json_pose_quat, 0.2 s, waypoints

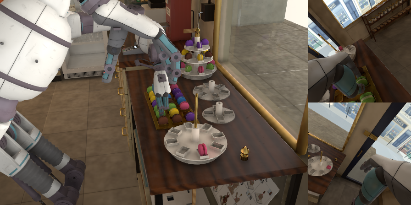R 504 -547 1302, -1 0 -100, 100 1 -1, 119, tips 21 -14 152, 30 130 154, 6 130 155. L 562 -22 909, 0 0 -100, -16 99 0, 8, tips 22 -37 153, 24 -77 155, 9 -53 88. Base. Camera 532 -1166 1563, 0 88 -47, 100 -2 -4
{"right": {"position": [0.504, -0.547, 1.302], "rotation": [0.003, -0.704, -0.710, 0.002], "gripper": 0.119, "thumb": [0.021, -0.014, 0.152], "index": [0.030, 0.130, 0.154], "middle": [0.006, 0.130, 0.155]}, "left": {"position": [0.562, -0.022, 0.909], "rotation": [0.000, 0.080, -0.997, 0.001], "gripper": 0.008, "thumb": [0.022, -0.037, 0.153], "index": [0.024, -0.077, 0.155], "middle": [0.009, -0.053, 0.088]}, "base": [0.000, 0.000, 0.000]}

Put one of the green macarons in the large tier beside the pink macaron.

{"right": {"position": [0.503, -0.547, 1.302], "rotation": [0.000, -0.707, -0.707, 0.000]}, "left": {"position": [0.567, -0.026, 0.942], "rotation": [0.002, 0.078, -0.997, 0.000], "gripper": 0.000, "thumb": [0.022, -0.043, 0.151], "index": [0.024, -0.070, 0.153], "middle": [0.009, -0.053, 0.084]}}
